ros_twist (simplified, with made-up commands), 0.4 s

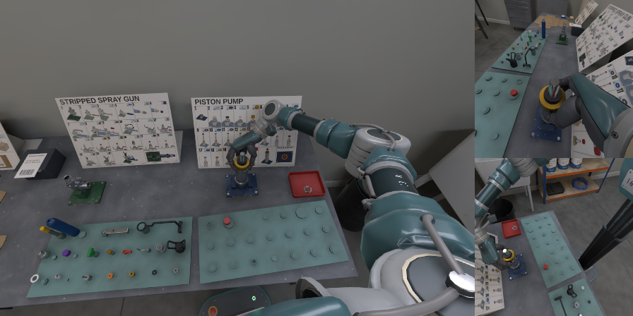R 515 -144 142, -47 15 -87, 35 93 -3, 37, tips 15 21 124, 24 73 125, 6 73 125, -10 42 56, -22 41 51. Base. Head -15 55. Camera 124 -24 783, 55 -15 -82, -26 -97 0

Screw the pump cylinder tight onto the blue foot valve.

twist: {linear: {x: -0.001, y: -0.003, z: 0.003}, angular: {x: -0.01, y: 0.00, z: -1.53}}
gripper: {position: 0.022}
thumb: {thumb_x: 0.000, thumb_y: 0.000, thumb_z: 0.000}
index: {index_x: 0.000, index_y: 0.000, index_z: 0.000}
middle: {middle_x: 0.000, middle_y: 0.000, middle_z: 0.000}
ring: {ring_x: 0.000, ring_y: 0.000, ring_z: 0.000}
little: {little_x: 0.000, little_y: 0.000, little_z: 0.000}
cmd_vel: {linear: {x: 0.000, y: 0.000}, angular: {z: 0.000}}
head: {pan: 0.00, tilt: 0.00}
